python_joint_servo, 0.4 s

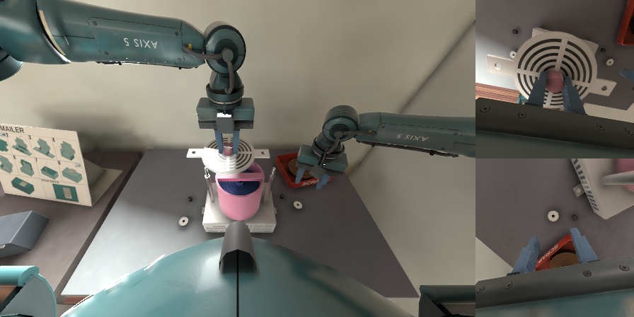R joints 95 55 -104 118 -91 81 -97, 396 -218 159, -1 0 -100, 34 94 0, 51. L joints 116 19 -103 100 -66 82 77, 404 24 291, 0 0 -100, 0 -100 0, 25. Torso joints 428. Base. Head 0 46. Camera 110 0 557, 70 0 -72, 0 -100 0
right.servo_j([1.665, 0.956, -1.807, 2.054, -1.590, 1.409, -1.700])
right.gripper.move(0.051)
left.servo_j([2.029, 0.326, -1.795, 1.753, -1.155, 1.438, 1.344])
left.gripper.move(0.025)
torso.move(0.428)
base.move(0.000, 0.000, 0.000)
head.move(0.000, 0.801)

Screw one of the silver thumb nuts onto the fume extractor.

right.servo_j([1.507, 0.917, -1.914, 1.974, -1.764, 1.235, -1.740])
left.servo_j([2.028, 0.250, -1.788, 1.787, -1.151, 1.395, 1.445])
left.gripper.move(0.000)
